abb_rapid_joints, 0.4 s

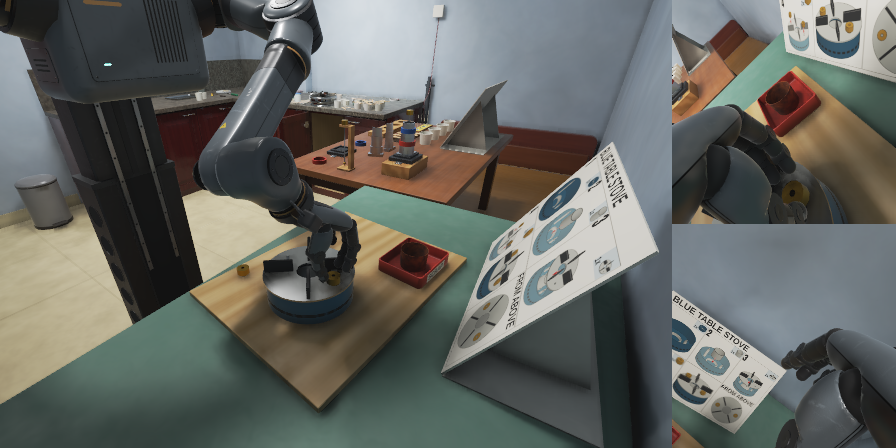R joints 111 35 -66 66 -103 90 -126, 598 69 558, 0 0 -100, 100 0 0, 96, tips 17 -13 122, 29 106 123, 6 107 125, -18 107 121. L joints 83 6 -104 65 78 -93 158, 564 -18 99, 0 1 -100, -20 -98 -1, 27, tips 17 -25 123, 26 -69 124, 6 -69 124, -13 -40 66. Torso joints 779. Camera 823 -386 424, -50 73 -47, 83 56 -1
T_ROB_R: MoveAbsJ [110.8,35.3,-66.5,66.2,-102.6,89.6,-125.9], vmax, fine, tool0;
T_ROB_R: g_MoveTo 96.0;
T_ROB_R: Set_thumb [16.8,-12.7,121.9];
T_ROB_R: Set_index [29.1,106.0,123.5];
T_ROB_R: Set_middle [5.6,107.0,124.6];
T_ROB_R: Set_ring [-18.0,106.8,121.1];
T_ROB_L: MoveAbsJ [82.6,6.3,-104.0,65.3,77.5,-93.3,158.1], vmax, fine, tool0;
T_ROB_L: g_MoveTo 27.0;
T_ROB_L: Set_thumb [17.0,-25.3,122.9];
T_ROB_L: Set_index [25.5,-68.7,124.5];
T_ROB_L: Set_middle [5.6,-69.0,124.2];
T_ROB_L: Set_ring [-13.1,-40.2,66.3];
Set_torso [779.3];

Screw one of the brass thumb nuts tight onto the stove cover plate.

T_ROB_L: MoveAbsJ [80.8,4.6,-104.9,62.4,76.5,-92.1,157.5], vmax, fine, tool0;
T_ROB_L: g_MoveTo 15.7;
T_ROB_L: Set_thumb [17.6,-31.6,122.5];
T_ROB_L: Set_index [25.4,-64.0,124.0];
T_ROB_L: Set_middle [5.6,-64.3,123.7];
T_ROB_L: Set_ring [-13.2,-40.4,65.7];
